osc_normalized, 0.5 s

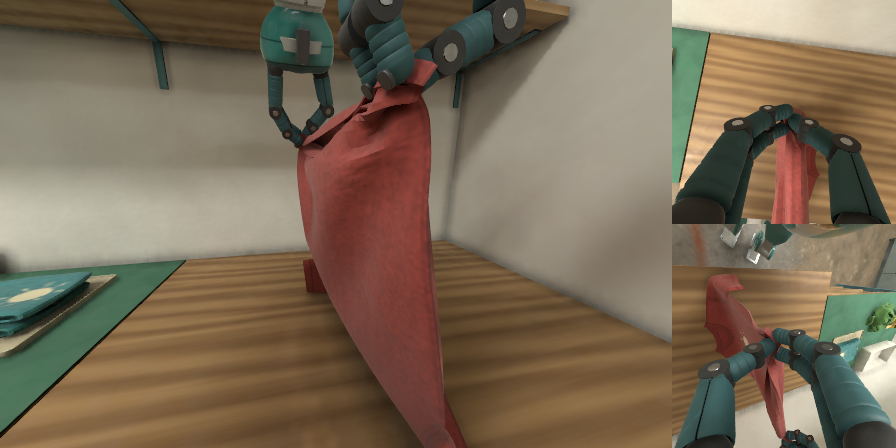R 321 45 338, -14 37 -92, -53 76 39, 0, tips 0 -18 143, 12 -5 144, -12 -5 144. L 545 203 339, 45 28 -85, 55 -83 2, 0, tips 0 13 145, 12 2 145, -12 -1 146. Base. Head 18 14. Camera 197 28 286, 92 29 -24, 30 -95 0

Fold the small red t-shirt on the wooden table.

[-0.042, 0.113, 0.407, 0.157, 0.084, -0.049, 1.00, 0.000, 0.000, 0.000, 0.000, 0.000, 0.000, 0.000, 0.000, 0.000, -0.009, 0.050, 0.404, 0.145, -0.192, -0.044, 1.00, 0.000, 0.000, 0.000, 0.000, 0.000, 0.000, 0.000, 0.000, 0.000, 0.000, 0.000, 0.000, 0.000, 0.000]
